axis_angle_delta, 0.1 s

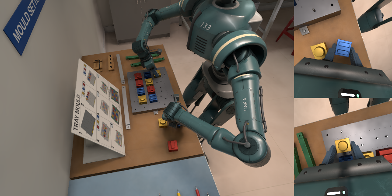R 292 -144 51, -41 0 -91, -1 100 1, 49. L 251 214 30, -21 -34 -92, -85 53 0, 42. Base. Camera 426 718 832, -5 -65 -76, -99 15 -6

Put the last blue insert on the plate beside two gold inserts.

right position: 1.4 -0.7 2.4; rotation: -0.02 -0.25 -0.97 7.2
left position: 0.2 -1.6 2.8; rotation: 0.00 0.00 1.00 2.5; gripper: 3.2
base: 0.0 0.0 0.0
